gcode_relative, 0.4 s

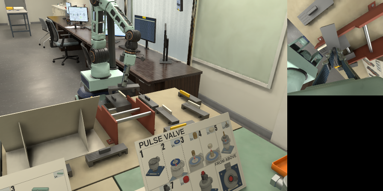R 339 40 1042, -5 -19 -98, 96 -27 0, 12. Base. Camera 1519 -496 1557, -79 45 -42, 49 87 2

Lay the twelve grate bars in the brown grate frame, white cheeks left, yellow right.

G91 G1 X-5.1 Y-28.0 Z-2.4 A0.1 B0.4 C-16.3 S0.0
